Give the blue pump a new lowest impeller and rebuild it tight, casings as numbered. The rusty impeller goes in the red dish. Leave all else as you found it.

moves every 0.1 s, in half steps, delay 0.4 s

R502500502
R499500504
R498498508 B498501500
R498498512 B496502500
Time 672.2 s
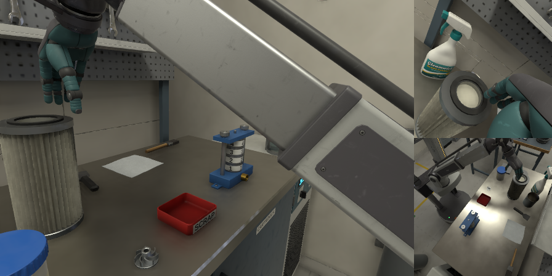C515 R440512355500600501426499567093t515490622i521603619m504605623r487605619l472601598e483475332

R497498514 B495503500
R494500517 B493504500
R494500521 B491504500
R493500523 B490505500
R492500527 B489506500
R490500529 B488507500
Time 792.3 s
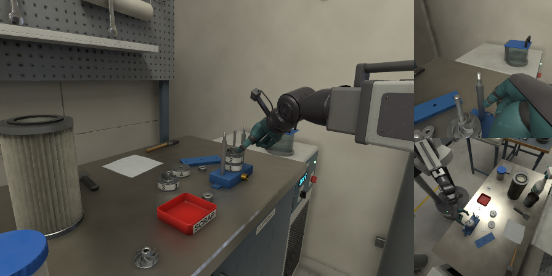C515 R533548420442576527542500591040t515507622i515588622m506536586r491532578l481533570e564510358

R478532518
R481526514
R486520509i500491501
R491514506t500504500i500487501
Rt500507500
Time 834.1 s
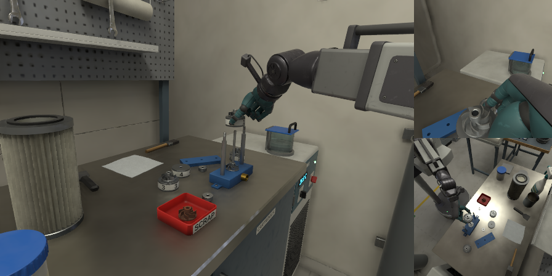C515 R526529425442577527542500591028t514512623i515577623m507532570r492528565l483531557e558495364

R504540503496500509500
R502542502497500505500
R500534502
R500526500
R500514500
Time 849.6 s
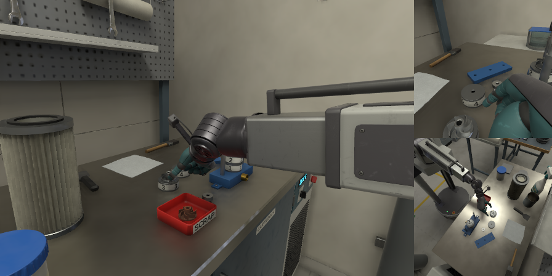C515 R487562401442577528543500590040t514507622i516588622m506536587r491531579l482532570e525522345

R472534515
R475532513
R480528510
R484520509i499491501
R491512506t500504500i499488501
R495506503t501507500
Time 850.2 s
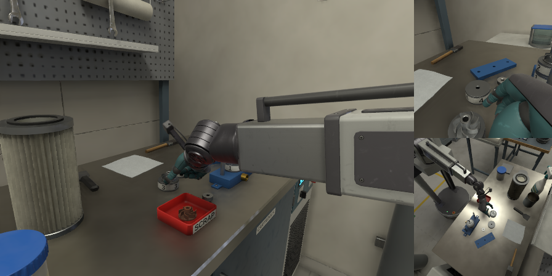C515 R482568403442577528543500590040t514507622i516588622m506536587r491531579l482532570e520528348

R500502502t500510500i500496500
Rt500503500i500502500
Rt501503500i501494500m500500499r500500498l500500499
Rt501509499i502486500m500498496r500499496l501499496
Rt501515498i502481499
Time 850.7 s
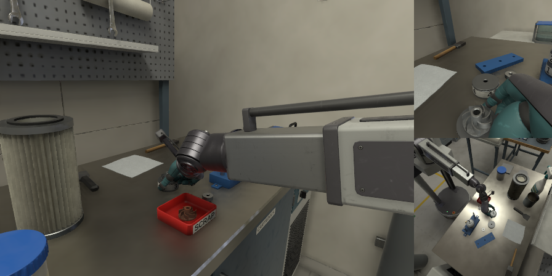C515 R479572405442577528543500590032t515510622i515579623m506536587r491531579l482532570e517530349

Rm500498496r500499496l502499496
Rt500518497i501483498m500498496r500499496l502500496
Rm500498496r500499496l501500496
R500500502m500499496r500499496l501499496
R500490502t501518497m500499496r500499496l500499496
R502476502m501499496r500499496l500500496
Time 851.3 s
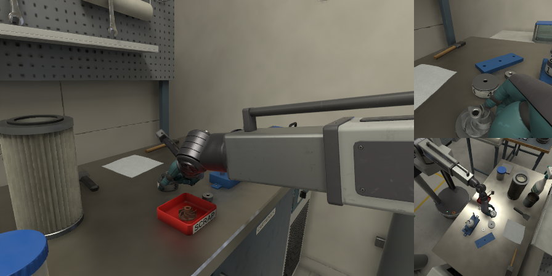C515 R479572405442577528543500590030t515511622i516577623m506534582r491530575l483531565e517530349

R507462504m501499496r500499496
R515450507m500499496r500499496l500500498
R524432511m500500497r500500496
R532414515
R536406516m500501498r500500497
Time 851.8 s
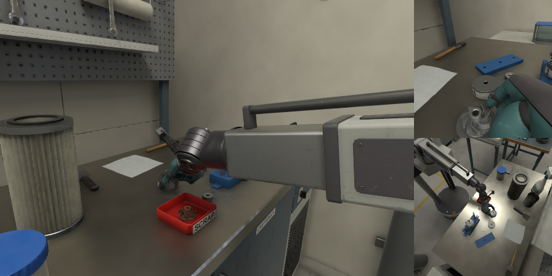C515 R479569405442577527543500590028t514512623i515577623m507532576r492529569l483531559e518526349

R539406516
R543410519
R550416523m500501498r500501498
R564428528500498502500
R575442532
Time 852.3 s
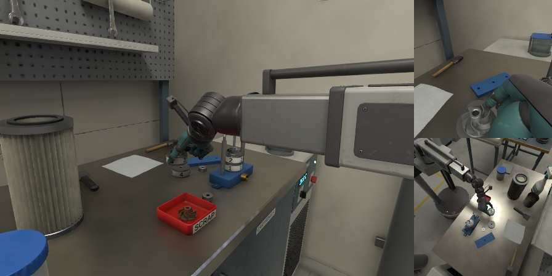C515 R487548408442577528543500590028t514512623i515577623m507532572r492528565l483531557e525508351

R584464536500500500500
R590482539
R590496539
R586504538
R567506530
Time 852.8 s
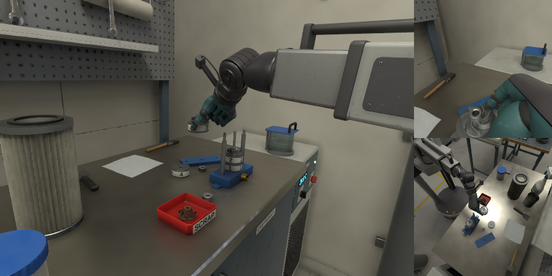C515 R504529415441576527542500591028t514512623i515577623m507533570r492529564l483531556e541494357

R545504520
R523502509
hold
hold
hold
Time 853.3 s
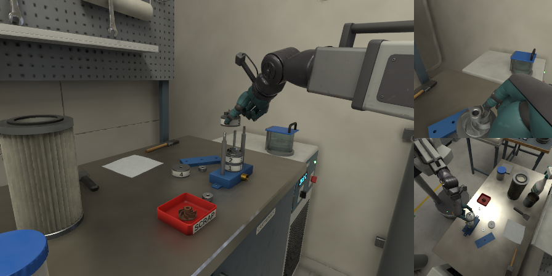C515 R525529424441576527542500591028t514512622i515577623m507533570r492529564l483531556e558494363

hold
R499520504
R499538504
R499542504
R502536502
R502528500t503518497
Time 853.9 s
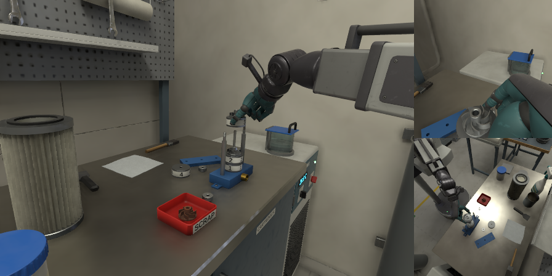C515 R527529425442577527542500591028t514512622i515577623m507533570r492529564l483531556e558496363

R500518500
hold
hold
hold
R500500502
